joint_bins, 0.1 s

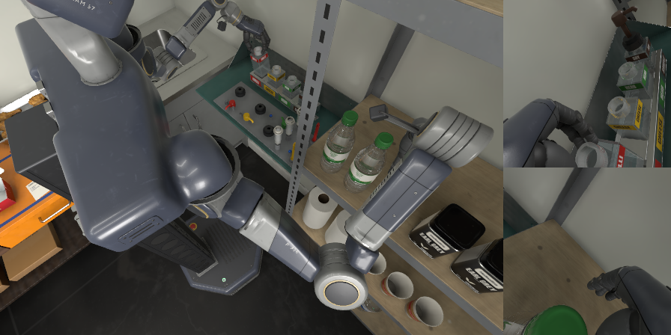R joints 63 69 -42 94 70 -99 -7, 493 -355 1230, 0 0 -100, 94 34 0, 96, tips 15 -12 123, 21 106 124, 4 106 125, -13 107 122, -28 104 102. L joints 57 54 -47 71 74 -79 -50, 572 343 1073, 12 -9 -99, -72 68 -15, 28, tips 15 -24 124, 24 -65 125, 6 -67 125, -10 -43 56, -22 -42 51. Torso joints 716. Base. Camera 59 -432 1744, 23 43 -87, 82 -57 -7

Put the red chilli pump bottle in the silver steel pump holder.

128 128 128 128 128 128 128 255 128 128 128 128 128 128 128 128 128 128 128 128 128 128 128 129 128 128 128 128 127 127 35 128 128 128 128 128 128 128 128 128 128 128 128 128 128 128 128 128 128 128
